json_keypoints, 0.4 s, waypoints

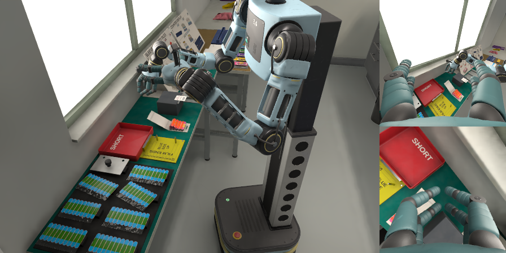R 554 -237 974, 45 7 -89, 48 -86 18, 7, tips 19 -12 129, 19 11 129, -19 11 129, -19 -10 129. L 452 146 1280, 42 -90 -12, -90 -43 7, 112, tips 19 66 131, 19 -66 131, -19 -66 131, -19 66 131. Base. Camera 444 999 1675, -7 -80 -60, -99 11 -3
{"right": {"points": [499.5, -245.2, 1080.6, 547.5, -225.1, 971.6, 560.4, -248.2, 976.4], "thumb": [18.6, -12.1, 129.3], "index": [18.6, 11.1, 128.6], "middle": [-18.6, 11.3, 128.6], "ring": [-18.6, -10.5, 128.7]}, "left": {"points": [401.7, 253.9, 1294.7, 392.3, 117.6, 1285.1, 511.0, 173.8, 1275.3], "thumb": [18.6, 66.1, 131.0], "index": [18.6, -66.1, 131.0], "middle": [-18.6, -66.1, 131.0], "ring": [-18.6, 66.2, 131.0]}, "base": [0.0, 0.0, 0.000]}

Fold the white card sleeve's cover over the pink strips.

{"right": {"points": [510.4, -230.4, 1057.8, 526.8, -206.7, 939.9, 553.8, -231.6, 944.4], "thumb": [18.7, -17.0, 131.0], "index": [18.6, 16.3, 131.5], "middle": [-18.6, 16.5, 131.5], "ring": [-18.6, -16.6, 131.3]}, "left": {"points": [401.8, 254.0, 1294.5, 392.4, 117.8, 1285.0, 511.1, 173.9, 1275.4]}}
